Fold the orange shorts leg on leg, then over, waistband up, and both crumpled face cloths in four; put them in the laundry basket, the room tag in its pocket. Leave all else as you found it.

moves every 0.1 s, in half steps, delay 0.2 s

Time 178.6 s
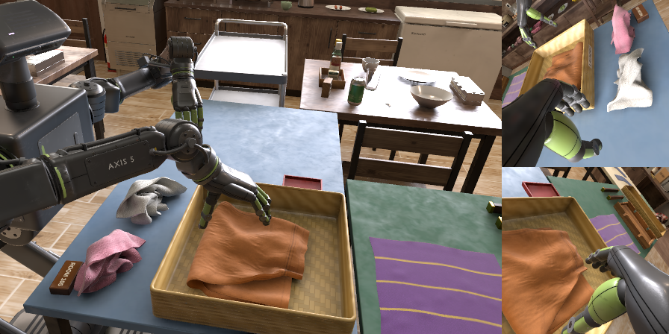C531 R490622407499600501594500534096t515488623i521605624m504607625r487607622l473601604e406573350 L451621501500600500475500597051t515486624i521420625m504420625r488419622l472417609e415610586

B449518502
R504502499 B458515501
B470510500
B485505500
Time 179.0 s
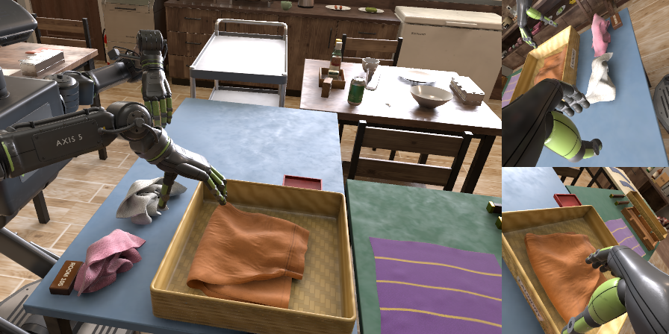C531 R468621420500600500594500534096t515488623i521605624m504607625r487607622l473601604e387573361 L429621514501600500474501597051t515486624i521420625m504420625r488419622l472417609e395610597

hold
hold
hold
hold
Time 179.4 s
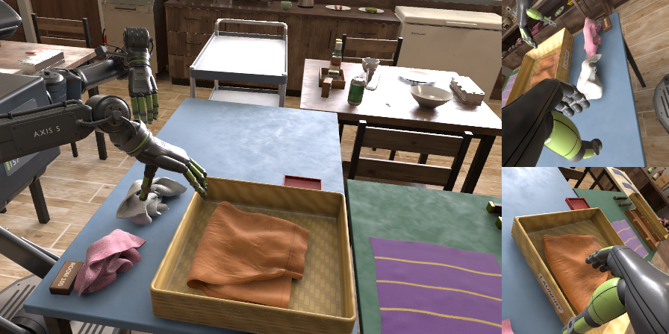C531 R463621422500600500594500534096t515488623i521605624m504607625r487607622l473601604e384573363 L424621516500600500474500597052t515486624i521420625m504420625r488419622l472417609e392610598

hold
hold
hold
hold
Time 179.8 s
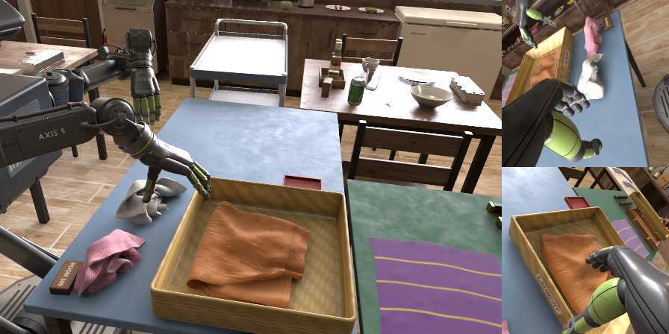C531 R464621422500600500594500534096t515488623i521605624m504607625r487607622l473601604e384573363 L424621516500600500474500597052t515486624i521420625m504420625r488419622l472417609e392610599

R494500500500498500500t500501500m500499500r500499500 L501500496500498500500
R489498503500494500500i500497501r500497500l499502499 L504500493500494500500t500499500i500501500r500501500l500501500
R483500506500490500500t500505501i500495502m500498500 L511502486500488500500m500501500
R476502507500486500500m500494500r500496500l499499500 L519506479500482500500m499500500r500502500l500502500
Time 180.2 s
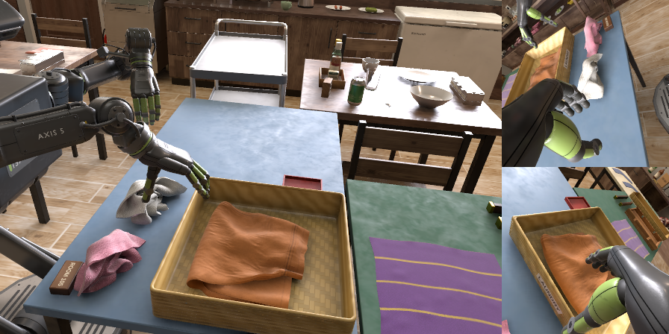C531 R463621422500600500594500535096t515489623i521605624m504606625r487606622l473601604e383574363 L425621516500600500473500596051t515486624i521420625m504420625r488419622l472417609e392610598

R469502511500484500500t500508502i500495501m500498501r500497500 L523508475500478500500t500495500i500503500m500502500l500501500
R466502511500480500500t500505501i500495500m500495501r500497500l500497501 L527508473501476499500t500499500i500501500m500501500r500502500l500501500
R465504512500478500500i499500500m500499500r500496500 L529510472500476497500t500494500i500503500m500502500
R465504512500480500500t500506501i500500501m500497500r500495500l499500500 L527510471499476499500t500501500i500501500m500501500l500502500
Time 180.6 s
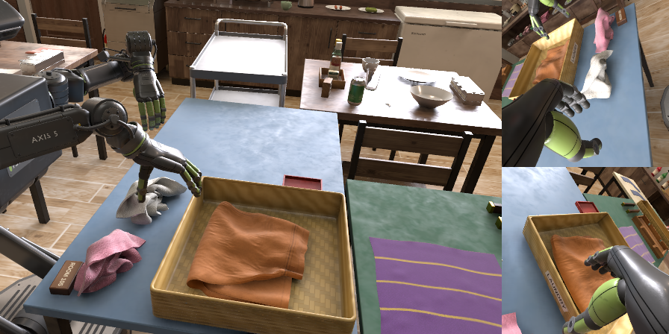C531 R458622424500600500589500545091t515495625i521599626m504602625r487601622l473597606e381575360 L429623512500600500460500592047t515484624i521422625m504421625r488421622l472419609e398611595

R463502514500480500500t500503500i500496500m500496500l499500500 L527510471500474500500t500501500m500502500r500501500
R465502512500480500500i500491500m500495500r500496500l500498501 L529508472500474500500t500501500i500501500m500501500r500502500
R463504514500478500500m500496500r500496500e489504491 L529508472500474500500m500501500
R465504512500478500500t500502499i500499499m500496500r500496500l500497501 L529510472500474497500l500501500
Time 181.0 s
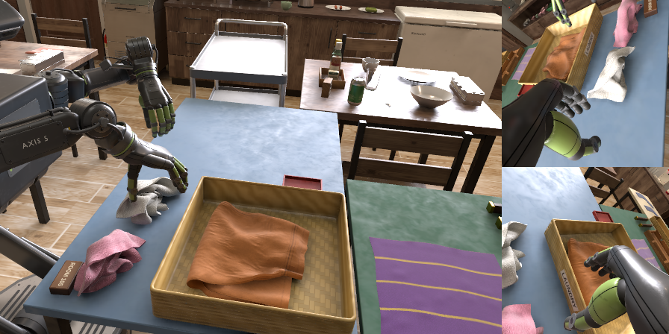C531 R451623427500600500581500558081t515500625i521595627m504598626r487596622l473593608e379578357 L436626506500600500444500583045t515483624i521423626m504422625r488422622l472420609e405612590

R465502512500480500500i500498500m500495500r500496500 L527510473500474497500t500495500i500503500m500502500
R463502514501480501500t500508500i500497500m500490500r500496500l500495501 L526510472500476500500t500500501i500501500m500500501r500501500l500502500
R463502514501480501500t500505500m500495500r500496500 L527508471500476500500t500493499i500504499m500502499
R465504512500480500500t500505500i500492500m500495500r500496500l500495500 L529510472501474499500t500499500i500501500m500501500r500502500l500502500
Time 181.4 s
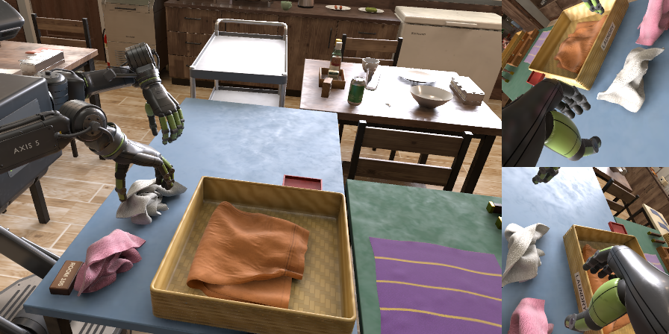C531 R443624430500600500571500570074t515502624i521590626m504592626r487591622l473590609e377579355 L442628500500600500429500570041t515481624i521425626m504424625r488423622l472421609e412612584

R465504512500480500500t500504500i500497500m500495500r500496500 L527510473500474497500t500500499i500499500m500502500
R463504514500480500500t500504500i500493500r500495500l500496500 L527510473499476499500t500501500i500499500m500499500r500502500
R463502514500478500500t500504500i500497500m500495500r500495500l500497500 L529508472500476500500t500501500m500502500l500501500
R465502512499480501500t500504500i500497500m500495500r500495500l500495500 L527508473500476500500m500501500l500501500
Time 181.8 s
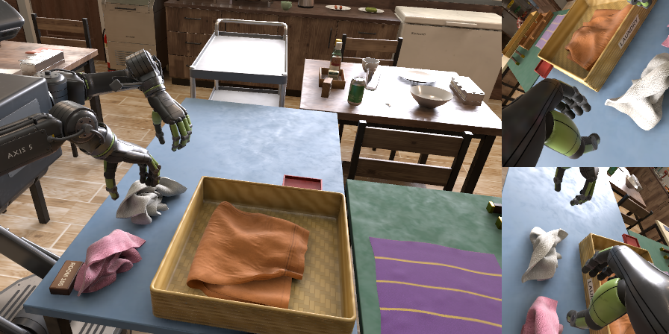C531 R436625433500600500560500580061t515509624i521584626m504584626r488586622l473584609e376582354 L449631494500600500417500556039t515479624i521426625m504425625r488425622l472423609e419613577

R467502512500482500500t500504500i500495500m500495500r500495500e496500499 L523508475500478500500t500494500i500503500m500502500e523494466
R472502511500484500500t500504500m500495500r500495500l500497500 L520506478500480497500t500500501i500499500m500501500
R480500508500488500500t500504500i500495500r500495500 L514502486500486497500t501492499i500504500m500503500
R486500506t500504500 L507502493500492500500t500502500i500499500m500501500
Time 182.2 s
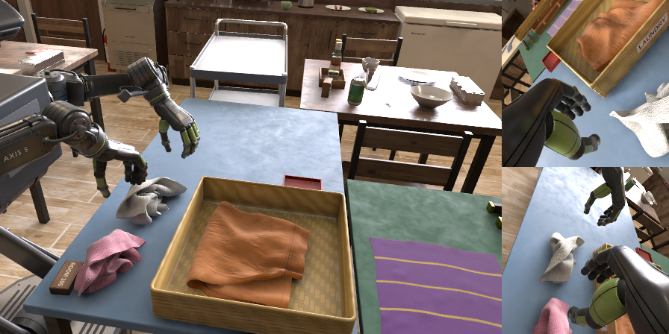C531 R429626435500600500547500588050t515513624i521579626m504578626r488580622l473579609e375582353 L455633488499600500409499540035t515477624i521428625m504426625r488426622l472424609e424612569

R494498503500498500500i500497499m500499499 L503500497500496500500
R499498501t500507499i500495499m500497499
Rt500501500i500501500m500499500
Ri500502500 Lt500501500
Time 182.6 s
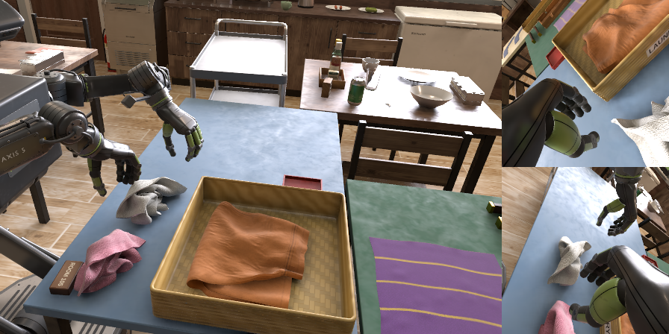C531 R427626436500600500543500590042t515518624i521574625m504575625r488576622l473578609e375583353 L457634486500600500406500535035t515477624i521427625m504428625r488426622l472424609e425612567

Rm500501500
Rm500501500
R499498501
L499498501
hold
